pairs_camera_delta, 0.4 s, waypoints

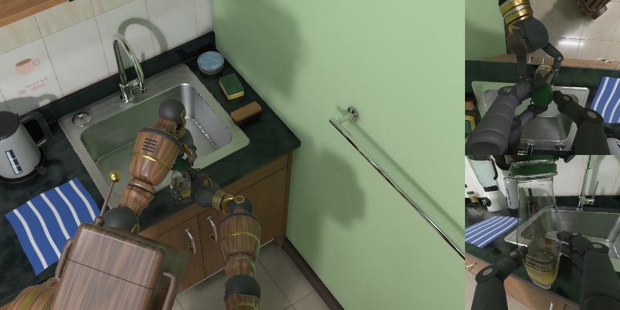R -164 93 1982, -81 -28 51, 55 -67 50, 49, tips 0 -33 144, 23 31 147, 0 34 146, -23 34 146. L -157 24 1883, 3 60 80, -85 44 -29, 29, tips 0 24 144, 23 -5 146, 0 -23 147, -23 4 143. Camera 1884, -3 -61 -79

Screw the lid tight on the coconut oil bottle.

R: position x=+0 y=+1 z=-1 rotation rx=+0.5 ry=-0.6 rz=-0.7 grip=-15 thumb thumb_x=+0 thumb_y=+28 thumb_z=-9 index index_x=+0 index_y=-13 index_z=-2 middle middle_x=+0 middle_y=-15 middle_z=-3 ring ring_x=+0 ring_y=-17 ring_z=-3 | L: position x=+0 y=-1 z=-1 rotation rx=+0.1 ry=+3.2 rz=+4.2 grip=-14 thumb thumb_x=+0 thumb_y=-25 thumb_z=-11 index index_x=+0 index_y=+14 index_z=-7 middle middle_x=+0 middle_y=+25 middle_z=-9 ring ring_x=+0 ring_y=-5 ring_z=+3
